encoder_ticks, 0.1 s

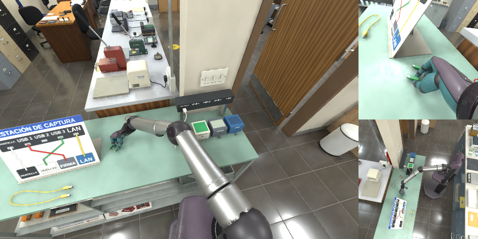R joints -38 91 41 35 2 40 -41, 401 625 865, -40 7 -91, 18 98 0, 0, tips 15 36 124, 17 55 125, 6 44 70, -10 40 62, -21 40 55. Torso joints 803. Base. Camera 19 169 1684, 63 10 -77, 16 -99 0
1616,3088,2513,2452,2066,2502,1587,0,15,36,124,17,55,125,6,44,70,-10,40,62,-21,40,55,803,0,0,2048

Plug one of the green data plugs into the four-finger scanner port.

1616,3088,2513,2452,2066,2502,1586,0,16,46,121,18,45,121,6,44,67,-10,40,59,-20,40,54,803,0,0,2048
